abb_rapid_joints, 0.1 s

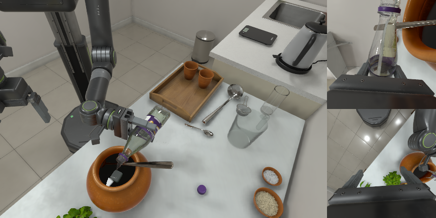R joints 64 -19 56 -2 -116 29, 608 59 297, 0 0 -100, 0 100 0, 110. L joints 24 1 69 97 71 -2, 625 394 201, 42 90 -8, -1 -9 -100, 57. Torso joints 845. Camera 937 358 692, -63 14 -76, 15 99 6
T_ROB_R: MoveAbsJ [63.8,-19.1,55.7,-2.0,-116.0,28.9], vmax, fine, tool0;
T_ROB_R: g_MoveTo 110.0;
T_ROB_L: MoveAbsJ [23.8,1.0,68.7,97.4,70.6,-1.6], vmax, fine, tool0;
T_ROB_L: g_MoveTo 57.1;
Set_torso [844.9];

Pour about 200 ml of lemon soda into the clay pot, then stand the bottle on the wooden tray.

T_ROB_R: MoveAbsJ [63.7,-19.2,55.8,-2.0,-116.0,28.8], vmax, fine, tool0;
T_ROB_L: MoveAbsJ [23.8,0.9,68.7,96.8,70.7,-2.3], vmax, fine, tool0;
T_ROB_L: g_MoveTo 54.6;
